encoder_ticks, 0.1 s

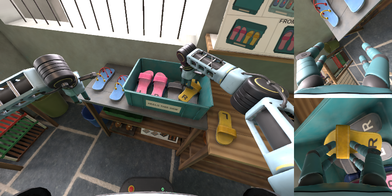R joints 82 21 -84 52 60 -96 -105, 626 -264 134, 6 -39 -92, -70 64 -32, 27, tips 18 -22 130, 19 22 130, -19 21 130, -19 -22 130. L joints 61 67 -54 130 -129 102 -99, 481 306 235, 50 30 -81, -70 -41 -59, 90, tips 19 53 131, 19 -53 131, -19 -52 131, -19 53 131. Torso joints 660. Base. Head 0 50. Camera 131 1 595, 64 0 -77, 0 -100 0
2980,2291,1094,2642,2736,955,851,27,18,-22,130,19,22,130,-19,21,130,-19,-22,130,2745,2806,1438,3526,577,3206,923,90,19,53,131,19,-53,131,-19,-52,131,-19,53,131,660,0,0,2048,2049,2618

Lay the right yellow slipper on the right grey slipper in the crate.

2977,2288,1057,2635,2715,993,640,12,18,-15,128,19,12,127,-19,10,127,-19,-11,127,2745,2806,1438,3526,577,3206,923,90,19,53,131,19,-52,131,-19,-53,131,-19,53,131,660,0,0,2048,2050,2617
